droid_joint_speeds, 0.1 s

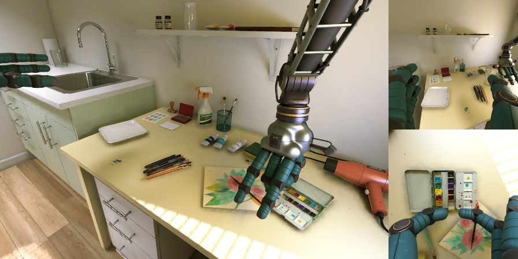R joints 8 73 4 68 139 -51 42, 773 -230 35, -11 -11 -99, -95 30 7, 28, tips 0 -29 208, 37 159 212, 0 27 211, -37 164 206. L joints 73 37 -5 130 87 83 -98, 458 498 357, 95 -29 -10, -29 -96 -1, 202, tips 0 120 232, 37 -117 234, 0 -117 234, -37 -117 234. Torso joints 209. Camera 211 -279 492, 73 52 -45, 58 -81 1

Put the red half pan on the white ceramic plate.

[0.00, 0.00, 0.00, 0.00, 0.00, 0.00, 0.00, 0.86, 0.000, 0.000, 0.000, 0.000, 0.000, 0.000, 0.000, 0.000, 0.000, 0.000, 0.000, 0.000, 0.00, 0.00, 0.00, 0.00, 0.00, 0.00, 0.00, 0.00, 0.000, 0.000, 0.000, 0.000, 0.000, 0.000, 0.000, 0.000, 0.000, 0.000, 0.000, 0.000, 0.000]
